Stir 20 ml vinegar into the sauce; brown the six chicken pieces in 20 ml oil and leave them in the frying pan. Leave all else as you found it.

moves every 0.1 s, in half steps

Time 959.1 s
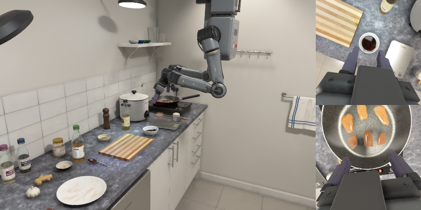C516 R533631825490599504542500591094e610584769 L497614667459591508520500598046e599584634

hold
hold
hold
hold
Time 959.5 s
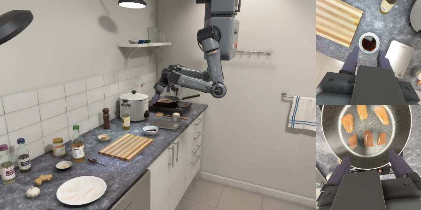C516 R533631825490599504542500591094e610584769 L497614667459591508520500598046e599584634

hold
hold
hold
hold
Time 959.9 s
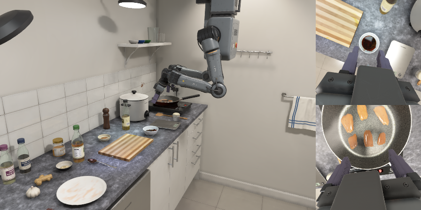C516 R533631825490599504542500591094e610584769 L497614667459591508520500598046e599584634

hold
hold
hold
hold
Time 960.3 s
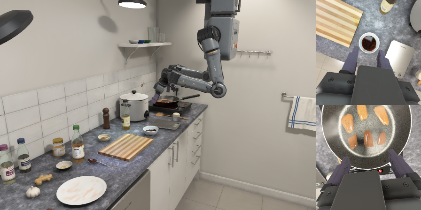C516 R533631825490599504542500591094e610584769 L497614667459591508520500598046e599584634

hold
hold
hold
hold
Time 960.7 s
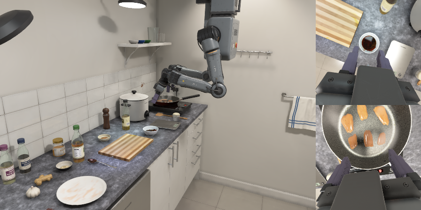C516 R533631825490599504542500591094e610584769 L497614667459591508520500598046e599584634

hold
hold
hold
hold
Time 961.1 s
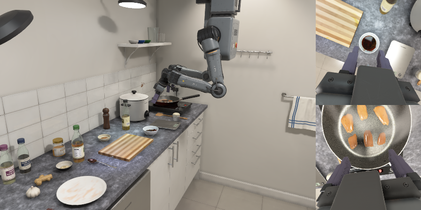C516 R533631825490599504542500591094e610584769 L497614667459591508520500598046e599584634

hold
hold
hold
hold
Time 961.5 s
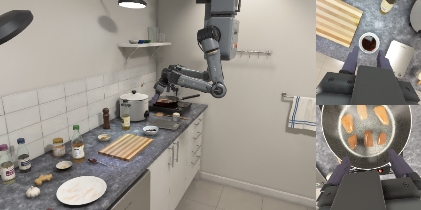C516 R533631825490599504542500591094e610584769 L497614667459591508520500598046e599584634

hold
hold
hold
hold
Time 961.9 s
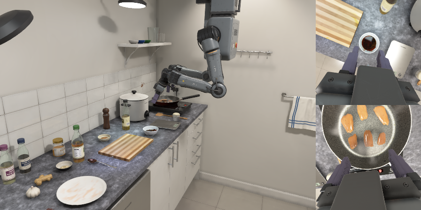C516 R533631825490599504542500591094e610584769 L497614667459591508520500598046e599584634

hold
hold
hold
hold
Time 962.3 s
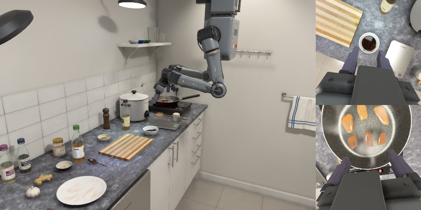C516 R533631825490599504542500591094e610584769 L497614667459591508520500598046e599584634

hold
hold
hold
hold
